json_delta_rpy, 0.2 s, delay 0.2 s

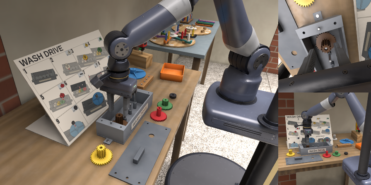R 429 365 88, 0 0 -100, 100 0 0, 44. Base. Camera 154 855 493, 33 -79 -51, -91 -41 4

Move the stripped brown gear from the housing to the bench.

{"arm": {"position": {"x": -0.1, "y": -0.3, "z": -13.9}}}
